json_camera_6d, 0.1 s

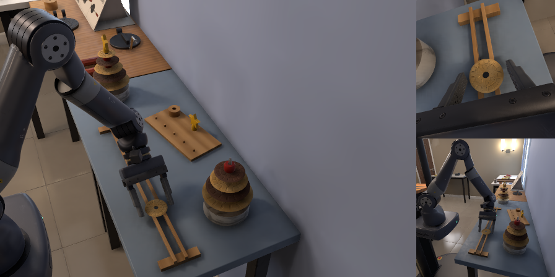R -134 174 1078, 33 94 0, -87 30 -39, 72. Base. Camera 1745, 3 -76 -65
{"arm": {"position": [-0.134, 0.174, 1.078], "rotation": [0.369, -0.133, -0.920, -0.868, 0.303, -0.392], "gripper": 0.072}, "base": [0.000, 0.000, 0.000]}

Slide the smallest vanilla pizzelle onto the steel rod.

{"arm": {"position": [-0.134, 0.175, 1.079], "rotation": [0.367, -0.128, -0.921, -0.868, 0.308, -0.388], "gripper": 0.072}, "base": [0.000, 0.000, 0.000]}
